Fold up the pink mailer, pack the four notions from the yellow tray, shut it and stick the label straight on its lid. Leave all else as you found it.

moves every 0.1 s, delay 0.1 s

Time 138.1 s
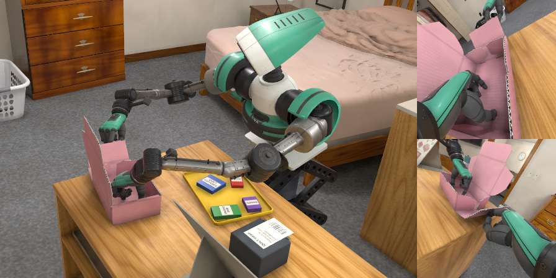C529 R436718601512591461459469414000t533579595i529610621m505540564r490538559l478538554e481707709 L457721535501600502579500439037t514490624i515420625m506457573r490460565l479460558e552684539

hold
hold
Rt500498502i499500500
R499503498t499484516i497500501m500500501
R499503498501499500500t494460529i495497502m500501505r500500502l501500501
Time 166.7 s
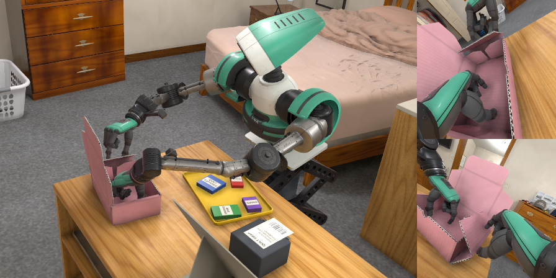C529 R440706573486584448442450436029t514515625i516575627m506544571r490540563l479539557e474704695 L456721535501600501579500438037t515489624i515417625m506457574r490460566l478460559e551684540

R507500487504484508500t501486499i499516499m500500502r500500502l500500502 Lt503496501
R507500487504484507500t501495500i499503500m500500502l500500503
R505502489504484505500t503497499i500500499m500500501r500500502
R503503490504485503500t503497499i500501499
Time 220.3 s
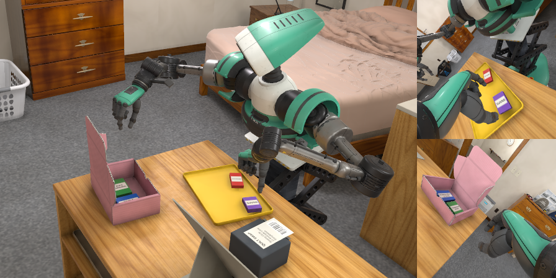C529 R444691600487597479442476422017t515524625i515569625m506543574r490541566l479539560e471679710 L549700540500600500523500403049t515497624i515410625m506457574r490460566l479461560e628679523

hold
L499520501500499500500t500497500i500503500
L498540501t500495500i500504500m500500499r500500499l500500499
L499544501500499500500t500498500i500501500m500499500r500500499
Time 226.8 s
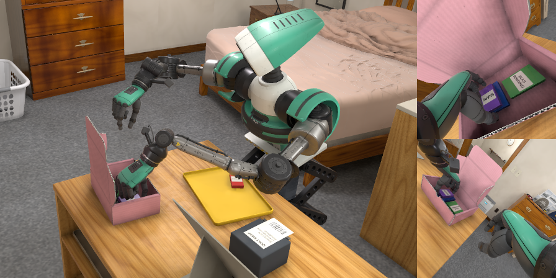C529 R444691600487597479442476422017t515524625i515569625m506543574r490541566l479539560e471679710 L456717533500600501588500548051t515498624i514409625m507457571r490459561l478460555e560688533

Lr500502503
Lr500501503
Ll500500501
L500496500l500500501
L500477500r500499501l500500501
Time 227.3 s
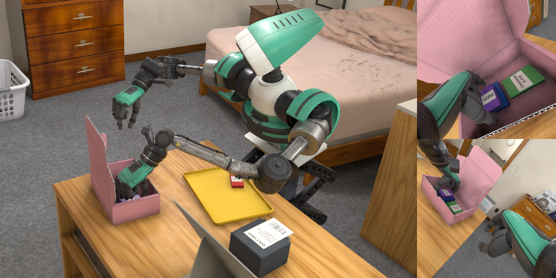C529 R444691600487597479442476422017t515524625i515569625m506543574r490541566l479539560e471679710 L456717533500600501588500548051t515499624i514409625m506457574r490461564l479461558e560688533

L501458501500501500500t500502500i500497500r500499501
L505455504500504500500t500508500i500492500r500499501
L510466508500509500500
L516481511500514500500
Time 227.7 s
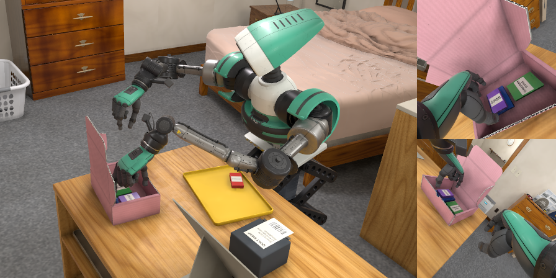C529 R444691600487597479442476422017t515524625i515569625m506543574r490541566l479539560e471679710 L456704533500600501589500546056t515502624i514404626m506457574r490460565l478461559e559683533

L520491514500517500500
L523498516500519500500e521504488
L523498517500520500500
L522499517501520500500
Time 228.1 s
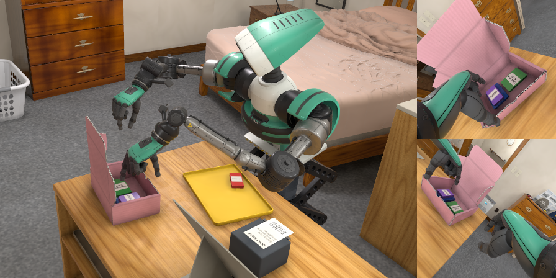C529 R444691600487597479442476422017t515524625i515569625m506543574r490541566l479539560e471679710 L464699539500600500597500526063t515507624i514401625m506457574r490460566l478461559e565683529

L522498517501520499500
L522498516501520499500
L522499516500521499500
L523499516500520500500
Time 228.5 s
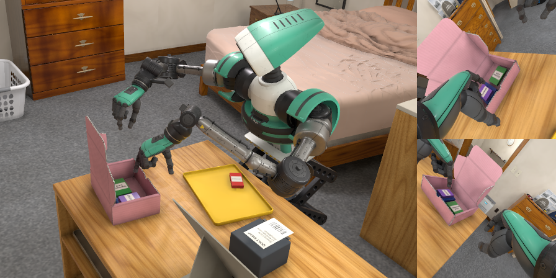C529 R444691600487597479442476422017t515524625i515569625m506543574r490541566l479539560e471679710 L473698545500600500600500498063t515507624i514401625m506457574r490460566l478461559e572685526

L523499516501520500500
L525499516501520500500
L528500514500520499500
L530500513500520499500
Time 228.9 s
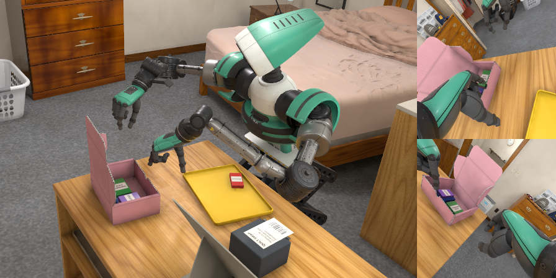C529 R444691600487597479442476422017t515524625i515569625m506543574r490541566l479539560e471679710 L483698552500600500595500469063t515507624i514401625m506457574r490460566l478461559e578688524

L531501512501520499500
L532501511501520499500
L532501511501520499500e519501496
L532501511500520500500
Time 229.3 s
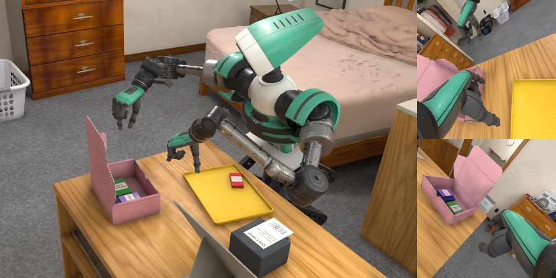C529 R444691600487597479442476422017t515524625i515569625m506543574r490541566l479539560e471679710 L495698556500600500583500444063t515507624i514401625m506457574r490460566l478461559e585690522

L532501511500520500500
L532501512501520499500
L532501512501520499500
L532501511500520499500
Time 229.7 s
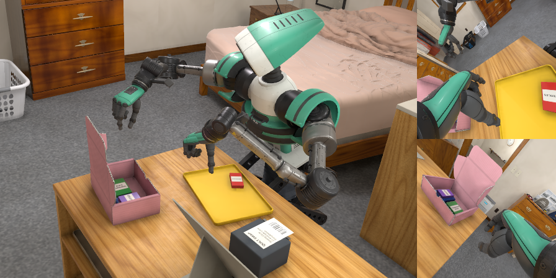C529 R444691600487597479442476422017t515524625i515569625m506543574r490541566l479539560e471679710 L508698561500600500564500423063t515507624i514401625m506457574r490460566l478461559e592690521

L532502511500520499500
L532501512500520499500
L532501511500520499500
L532501511500520499500
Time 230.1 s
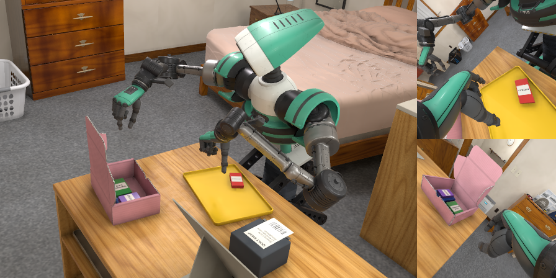C529 R444691600487597479442476422017t515524625i515569625m506543574r490541566l479539560e471679710 L522699565500600500540500408063t515507624i514401625m506457574r490460566l478461559e598691521

L532502511501520499500
L532501512501520499500
L530501511500518499500
L519501507500512499500
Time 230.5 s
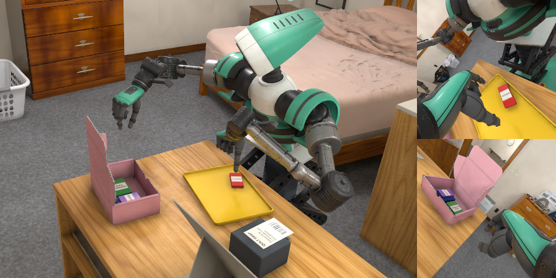C529 R444691600487597479442476422017t515524625i515569625m506543574r490541566l479539560e471679710 L535699569500600500513500401063t515507624i514401625m506457574r490460566l478461559e602692521

hold
L501500500
hold
hold
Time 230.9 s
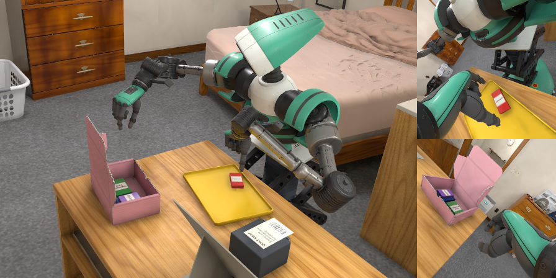C529 R444691600487597479442476422017t515524625i515569625m506543574r490541566l479539560e471679710 L540700571500600500502500400063t515507624i514401625m506457574r490460566l478461559e604692521

hold
L498520503500498500500t500496501i500503501e509502501
L495540505500496500500t501492502i501508502m500500498r500500498l500499499
L497545505t500497501i500502501m499500500r499500500l500499500
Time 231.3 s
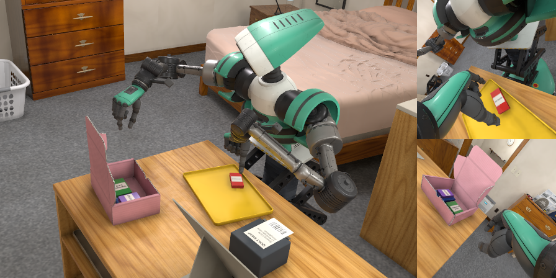C529 R444691600487597479442476422017t515524625i515569625m506543574r490541566l479539560e471679710 L539705572501600500504500400060t515505625i514402626m506457574r490460566l478461559e605693521

L498536503500498500500t500495501i500504501m500500499r500500499l501499499
L500526501t500492501i500508501m500500497r500500497l501499498
L500519500t500488501i501512501
L500510500m500500497r500500497l500500498
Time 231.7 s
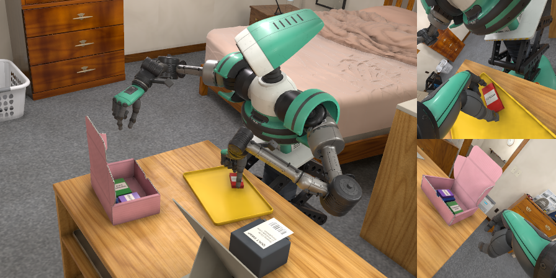C529 R444691600487597479442476422017t515524625i515569625m506543574r490541566l479539560e471679709 L539719572501600500507500400048t515497626i515410628m506457571r490459563l479460557e610696523

Lt500495500i500503500m500500497r500500497l500500498
Lt500497500i500502500m500500497l500500498
Lt500496500i500503500m500500497r500500497l500499498
Lt500492500i500507500m500500497l500499498
Lm500500497r500499497l500499498
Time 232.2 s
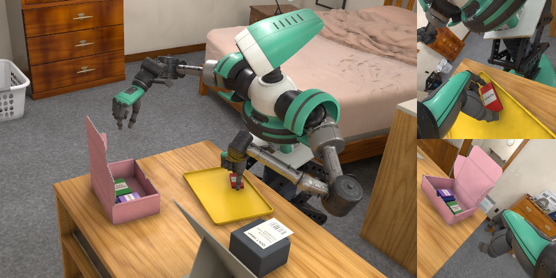C529 R444691600487597479442476422017t515524625i515569625m506543574r490541566l479539560e471679709 L538720572501600500507500400049t515497626i515411627m506456566r490460559l478459554e611697523

Lt500490500i500508500l500499498
Li500509500m500499498l500499498
Li501510500r500499499
Lt501490500m500499499
L500496500i501510500r499498499
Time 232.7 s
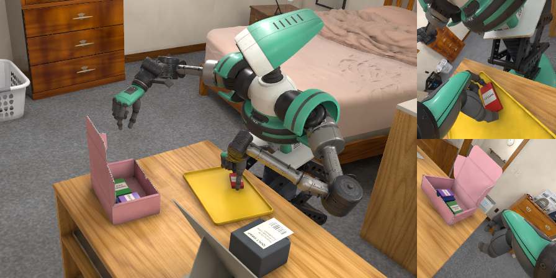C529 R444691600487597479442476422017t515524625i515569625m506543574r490541566l479539560e471679709 L538721573501600500507500400048t515496625i515411626m506456563r490458556l478458551e611697523

L499480499500499500500t500489500i500510500
L496465498500497500500
L487469496500490500500t500488500i500511500
L478483493500484500500
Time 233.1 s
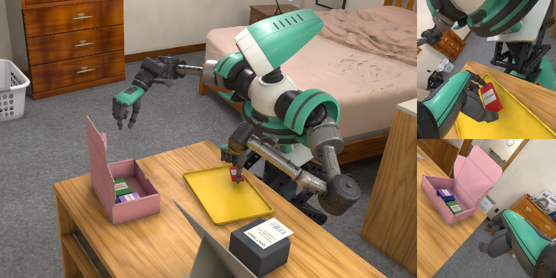C529 R444691600487597479442476422017t515524625i515569625m506543574r490541566l479539560e471679709 L537711572501600500510500400048t515496625i515411626m506455563r490457556l478458551e609696522

L473492490500481500500
L472493489500480500500
L473493489500480500500
L473493490500480501500
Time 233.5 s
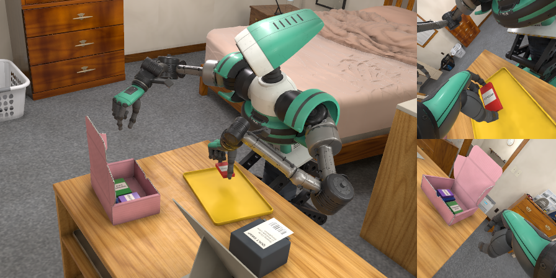C529 R444691600487597480442476422017t515524625i515569625m506543574r490541566l479539560e471679709 L526708568501600500536500407048t515496625i515411626m506455563r490457556l478458551e603695522

L473494490500480501500
L473494490499480501500i501512500e490494499
L473493489499480501500
L473493489500480501500
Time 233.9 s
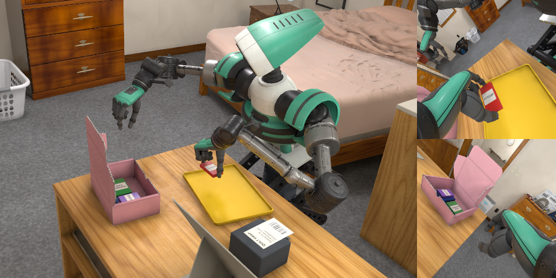C529 R444691600487597480442476422017t515524625i515569625m506543574r490541566l479539560e471679709 L515705564501600500561499420048t515496625i515411626m506455563r490457556l478458551e599694521

L473493490500480500500
L472493490500480500500
L472493490499480501500
L473494489499480501500
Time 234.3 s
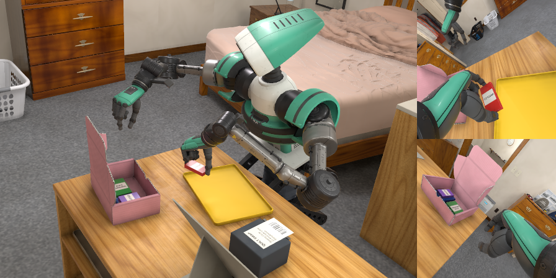C529 R444691600487597480442476422017t515524625i515569625m506543574r490541566l479539560e471679710 L503702560501600501580500441048t515496625i515411626m506455563r490457556l478458551e593692522

L473493489500480501500
L473493490500480501500
L473494490499480500500
L473493490499479500500
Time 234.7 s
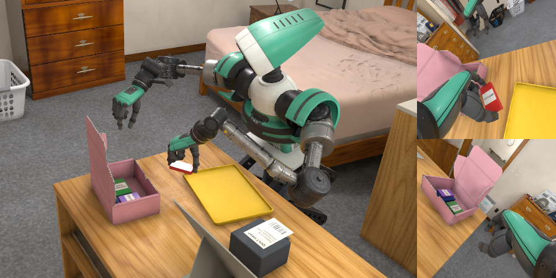C529 R444691600487597480442476422017t515524625i515569625m506543574r490541566l479539560e471679710 L492700556501600501594500465048t515496625i515411626m506455563r490457556l478458551e586691522

L472494491499480500500
L470495492500480501500
L466498494500480501500
L463499497499480501500
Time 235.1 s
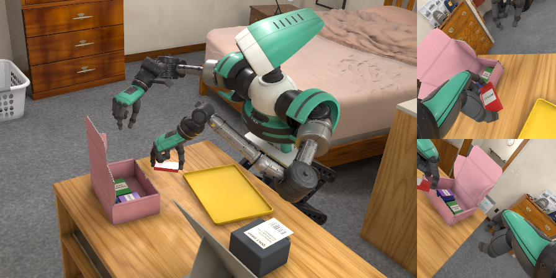C529 R444691600487597480442476422017t515524625i515569625m506543574r490541566l479539560e471679710 L480698553500600502600500493048t515496625i515411626m506455563r490457556l478458551e576688525

L461501499499480500500
L461500499499480500500
L461500498499480500500
L461501498499480501500
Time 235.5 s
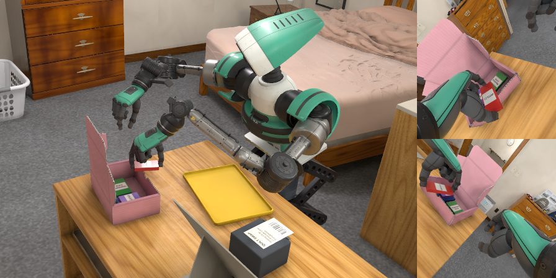C529 R444691600487597480442476422017t515524625i515569625m506543574r490541566l479539560e471679710 L464698552501600501598499521048t515496625i515411626m506455563r490457556l478458551e563685531

L461502499499480501500e468486523
L463506499499481501500e470487524
L472522499499488500500e480500519
L483541499e493515510
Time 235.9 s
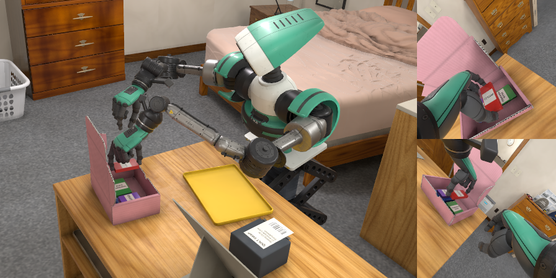C529 R444691600487597480442476422017t515524625i515569625m506543574r490541566l479539560e471679710 L448700552500600501589500547048t515496625i515411626m506455563r490457556l478458551e550679540

L493546499e502520503
L498537500500500501500t500491500i500509500e505518500
L501521500t500497500i500503500
L501508501t500501500i500499500
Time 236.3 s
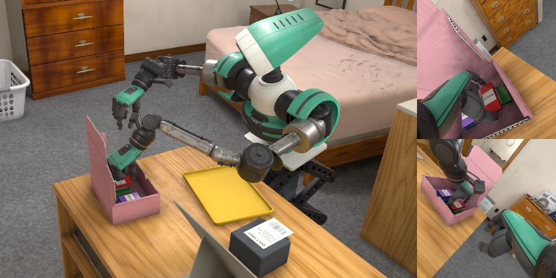C529 R444691600487597479442476422017t515524625i515569625m506543574r490541566l479539560e471679710 L445716552500600501588500548048t515496625i515411626m506455563r490457556l478458551e548685543

Lt500501500i500499500
Lt500502500i500498500
Lt500502500i500498500
Lt500506500i500494500m500500502r500501501l500501501
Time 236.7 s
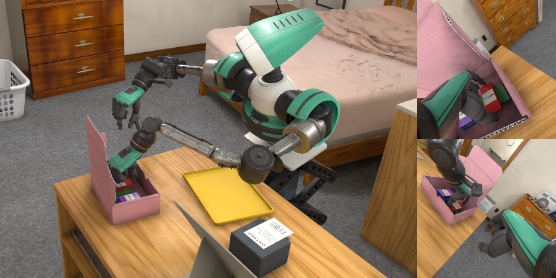C529 R444691600487597479442476422017t515524625i515569625m506543574r490541566l479539560e471679710 L446717552500600501588500548052t515499625i515409626m506455563r490457556l478458551e549687543

Li500493500m500501506r500501502l500500503
Lt500505500r500502506l500501504
Li500498500m500500506r500501504l501502506
Li500499500m500500506r500501507l501502503
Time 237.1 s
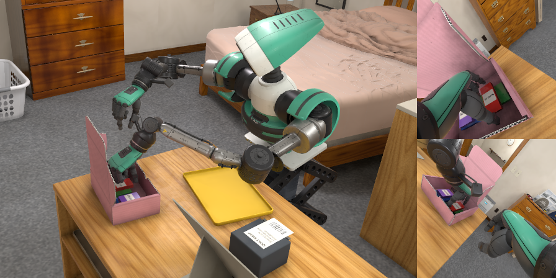C529 R444691600487597479442476422017t515524625i515569625m506543574r490541566l479539560e471679710 L446717552500600501588500548062t515505625i515401626m506456568r490459560l478459554e549687543

Ll500500502
Lr500501503l500500502
Lm500500501r500500502
Lr500500501
R500498500 L500499500
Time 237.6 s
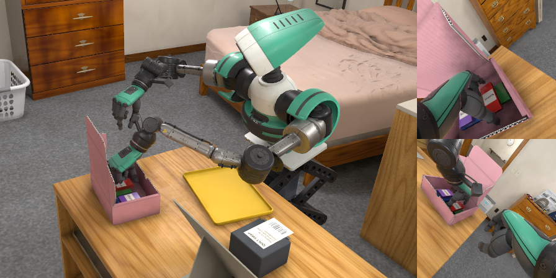C529 R444691600487597479442476422017t515524625i515569625m506543574r490541566l479539560e471679710 L446717552500600501588500548062t515506625i515400626m506456574r490460566l478460559e549687543

R501492501e501502497 L501492500l501501501e500501506
R502482501500500501500e504501494 L501481500499500501500e500499514
R502474501e506496493 L501472501e500492520
R502471501e507492491 L501470502e499487522
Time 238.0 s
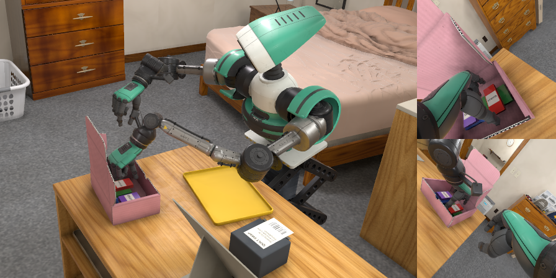C529 R444686600486597479442475422017t515524625i515569625m506543574r490541566l479539560e471679708 L445712552499600500588501548062t515506625i515400626m506456574r490460566l479461560e549687545

R501474501500500500500e507492491 L501474501e498485522
R500479499e507492492 L500480499e499484521
R499485499e509493493 L499486499e500485520
R499492499e509496494 L499493500501500500500e501488520
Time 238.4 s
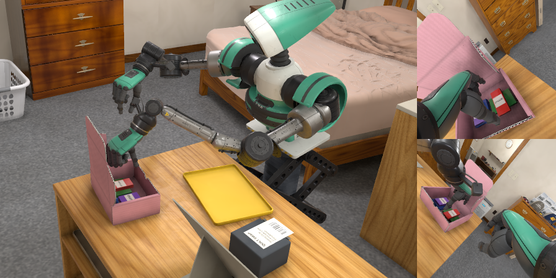C529 R445676600486597479442475423017t515524625i515569625m506543574r490541566l479539560e474676705 L446701552499600500588501548062t515506625i515400626m506456574r490460566l479461560e548680554

R499499499501500499500e506503494 L500500500e500497514
Le499502506
hold
hold
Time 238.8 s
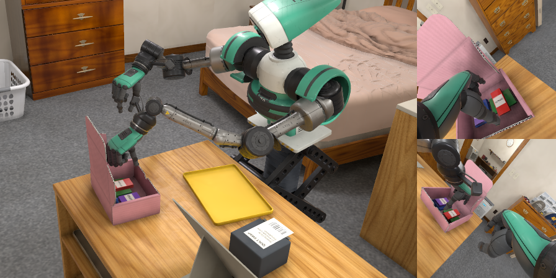C529 R444675600488597480442476422017t515524625i515569625m506543574r490541566l479539560e477676702 L446701552500600501588500548062t515506625i515400626m506456574r490460566l479461560e549678560

hold
R502509490498492501500t500503500i500498500 L513489486499500503500t500498500i500502500
R503521479497484502500t501508499i501494499m500500499r500500498l500500498 L525482471498500506500t500492500i500508500
R503528472497481503500t500503500i500498500m500501500r500500499l500500499 L534484459500500508500t500491499i500510499e535515467
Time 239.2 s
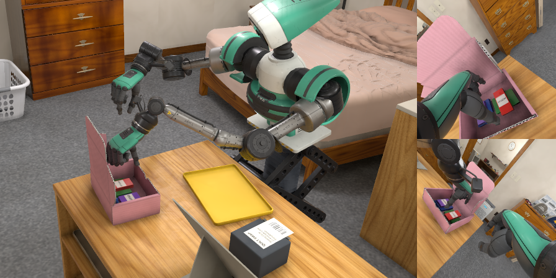C529 R444678597488597477448475419015t515526625i515568625m506543574r490541566l479539560e477676702 L448698548497600500588503548060t515504625i515403626m506456574r490460566l479461560e550679558

R503526471497480503500t500499500m500500501 L537491456502501508500t500492499i500509499e539515468
R502526472497480502500m500500501r500500501l500500501 L539494455503501508500t500491500i500510500e541515471
R502526474497480502500t500499500 L538495457503501508500t500489500i500513500
R503523477498480501500 L538495457503501508500t500489500i500512500
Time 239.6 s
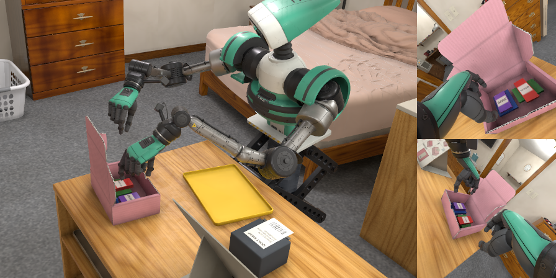C529 R445689585492596472473471408013t515527624i515567625m506543575r490540566l479539559e478682697 L462695530485599503587512547041t515492625i515416625m506456574r490460566l479461560e565686545

R503519479500480501500 L535496456504501508500t500491500i500505500
R504516480502480501500 L520497454507502510500t500500499i500503500
R504515481502480500500 L503498452511503513500t501490499i502513498m500500498r500500498l500500498
R504516482502481500500 L492498451513504514500t500498500i500501500m500500501r501500500l501500500
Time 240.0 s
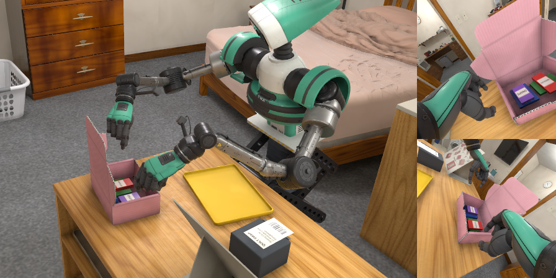C529 R447697577500596471501471404013t515527624i515567625m506543575r490540566l478539560e478684687 L472693512473596511586519547028t515484624i515425625m506456574r490460566l479461560e579690539

R503515483502482500500 L490498454512504514500t500492499i500506499m500501500r500500499l501500500
R502509489502488500500 L493499471507502510500t499502500i499494501m500500501r500500501l500500501
R501502496 L498499489t500502500
L500499500500500501500
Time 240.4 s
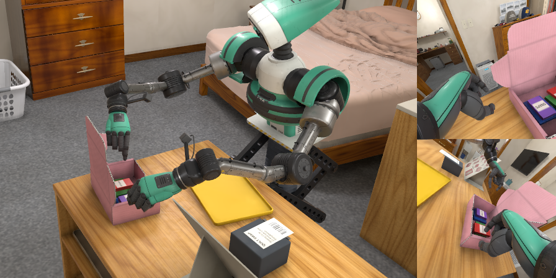C529 R448702571506597475521474406013t515527624i515567625m506543575r490540566l478539560e478683675 L468693497460588526585526546021t515478624i515429625m506457574r490460566l479461559e575685538

hold
hold
hold
hold
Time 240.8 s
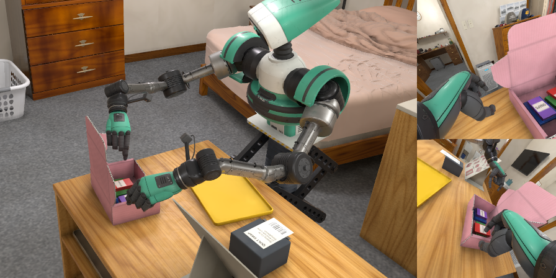C529 R448702571506597475521474406013t515527624i515567625m506543575r490540566l478539560e478682675 L468693498459588526585526546024t515480624i515426626m506456574r490460566l478461560e575685538

hold
R500509499t500503500i500498500 L496499499
R500518498t501507499i501493499m500500498r500500498l501500498 L492499498
R500525497t500502500i500498500m500500499r500499500l501500500 L490500498
R499523498t500501500i500499500m500500501 L490500498
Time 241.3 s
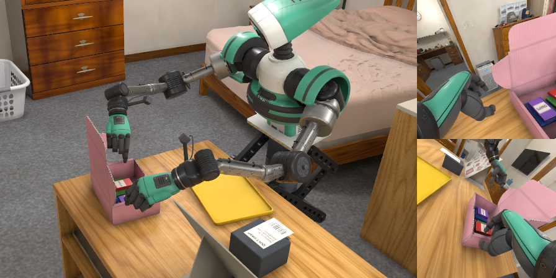C529 R448705571506597475520474406009t516530624i516564625m506543574r490540566l479539559e479684675 L466693497459588526585526546024t515480624i515426626m506456574r490460566l478461560e573684538

R500514499t499502500i500497500m500500501r500500501l500500501 L490499497
Rt499503500i500496500 L491499498
Rt500504500i500496500 L491499498
Rt500503500i500496500 L491500498
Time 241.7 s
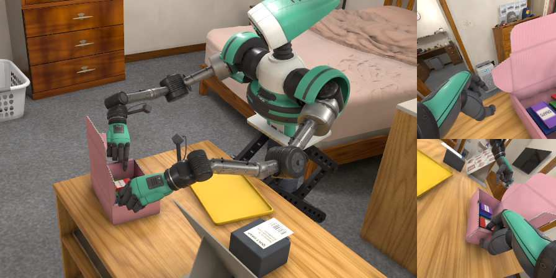C529 R448712570506597475521474406004t515533624i516561625m506543574r490540566l479539560e480686674 L462693496460588526585526546024t515480624i515426626m506456574r490460566l478461560e569681539

Rt500504500i500496500 L490499497
Rt500499500i500499500 L489500498
Rt501506498i501494498m500500499r500500499l500500499 L490499497
R500501500t501512496i502488495m500500497r500500497l500500497 L491500498
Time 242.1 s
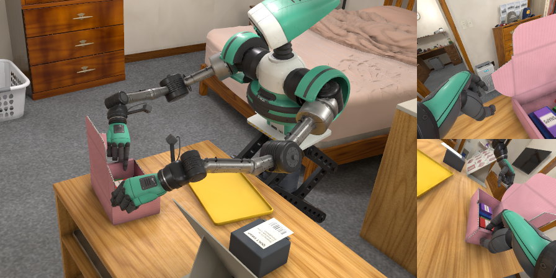C529 R448712570506597475520474406001t515535624i516559626m506543574r490540566l479539560e480686674 L458693495460588526585526546024t515480624i515426626m506456574r490460566l478461560e565676540

R500506500t502516494i503484493 L494500499
R501512500i503485494m500500497r500500497l501500497
R501517499t502515495m500500497r500500497l501501498
R501521499m500500497r500500497l501501498
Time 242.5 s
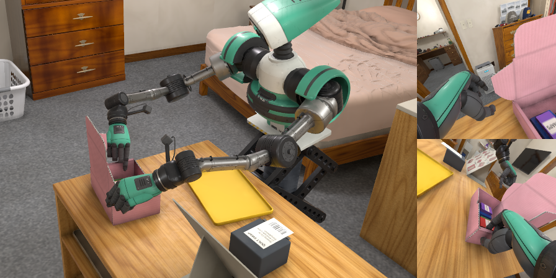C529 R448713570506596474520473406000t515538623i516557625m506544571r490540563l479539557e480687674 L455693495460588526585526546024t515480624i515426626m506456574r490460566l478461560e562673541

R500520499501500500500m500500497r500500497l500500498
R500519499
Rm500500497r500501497l500500498
hold
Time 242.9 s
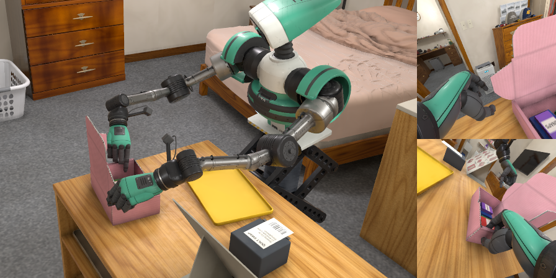C529 R448714570505596473521473406000t514537623i517556625m506546567r491540560l479540554e481687674 L456693495459588525585526546024t515480624i515426626m506456574r490460566l478461560e562673541

hold
Rm500499499r499501499l500501499
L498501498
L496502497
Rr500501499l500501499
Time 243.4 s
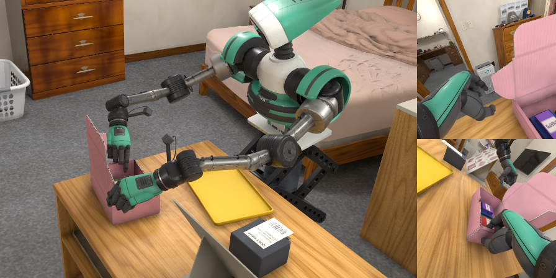C529 R448714570504596473521473406000t513537623i517556624m506548565r490541557l478541552e480687674 L456693495459588525585526546024t515480624i515426626m506456574r490460566l478461560e562673541

hold
hold
hold
Le504497495
Le508494492
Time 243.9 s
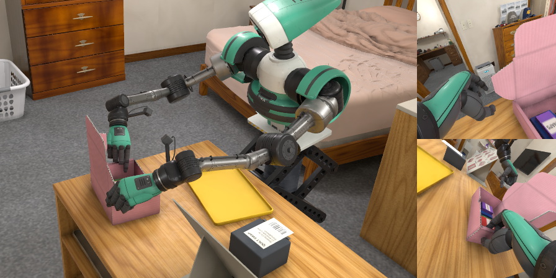C529 R448714570504596473521473406000t513537623i517556624m506548565r490542556l478542551e480687674 L455693495459588525585526546024t515480624i515426626m506456574r490460566l478461560e562672541

Le509493491
Le507492492
Le507492493
L498501499e506491493
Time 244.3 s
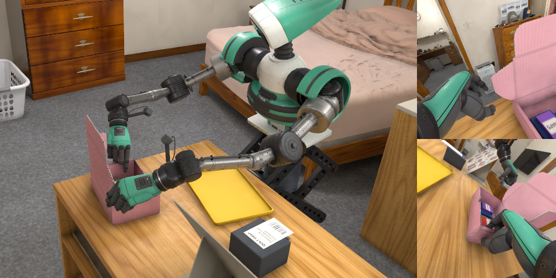C529 R448714570504596473521473406000t513537623i517556624m506548565r490542556l478542551e480687674 L455693495459588525585526546024t515480624i515426626m506456574r490460566l478461560e565669538

Le506491494
Le505490494
L498502499e505490494
L498502498501500500500e503492496
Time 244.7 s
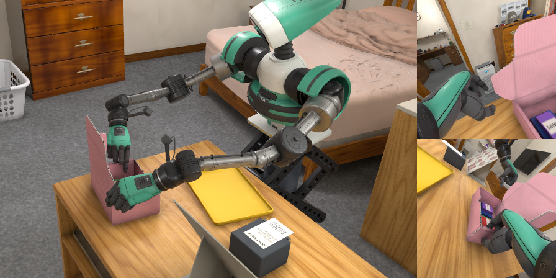C529 R448714570504596473521473406000t513537623i517556624m506548565r490542556l478542551e481687674 L455693495459588525585526546024t515480624i515426626m506456574r490460566l478461560e567666535

L498502499
hold
hold
hold
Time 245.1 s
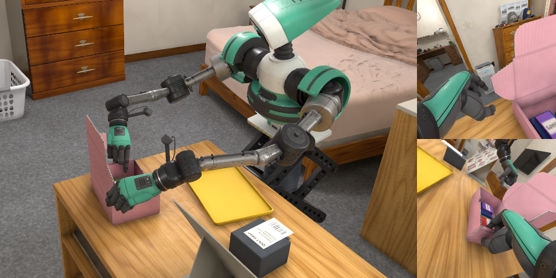C529 R448714570504596473521473406000t513537623i517556624m506548565r490542556l478542551e480687674 L455693495459588526585526546024t515480624i515426626m506456574r490460566l478461560e568664534

R500519500 L490502516
R501521500 L485503532
L501503533497499500500
R500521500 L524504522494498500500
